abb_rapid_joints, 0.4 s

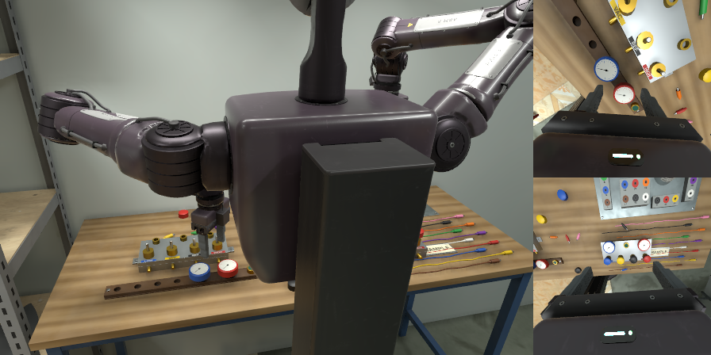R joints -12 133 25 117 -75 40 137, 405 -314 344, 0 0 -100, 0 -100 0, 110. L joints 97 48 -114 131 -73 -8 44, 328 168 105, 0 0 -100, 80 -60 0, 68. Torso joints 775. Base. Camera -478 201 673, 89 -19 -42, -21 -98 1
T_ROB_R: MoveAbsJ [-12.4,132.5,25.4,117.2,-74.8,39.7,137.2], vmax, fine, tool0;
T_ROB_R: g_MoveTo 110.0;
T_ROB_L: MoveAbsJ [97.2,48.2,-113.6,131.0,-73.1,-8.3,43.8], vmax, fine, tool0;
T_ROB_L: g_MoveTo 68.0;
Set_torso [775.1];
Set_base [0.0,0.0,0.0];

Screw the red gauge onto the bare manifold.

T_ROB_R: MoveAbsJ [-12.5,132.5,25.4,117.3,-74.8,39.6,137.3], vmax, fine, tool0;
T_ROB_L: MoveAbsJ [91.9,40.7,-113.0,129.5,-71.7,-12.5,76.9], vmax, fine, tool0;
Set_base [0.0,-0.1,0.0];
